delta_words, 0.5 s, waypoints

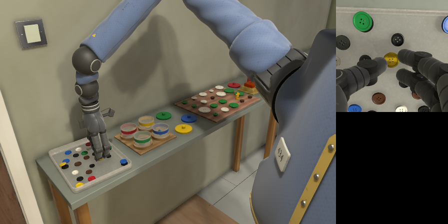R -279 577 850, 0 100 0, 58 0 -81, 13, tips 0 -18 177, 15 17 178, -15 17 178. Base. Camera 612, -1 44 90, 100 3 0

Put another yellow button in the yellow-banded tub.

R right 1 down 6 tipaway 0 close 13t500509500i500490500m500491500 B500500500
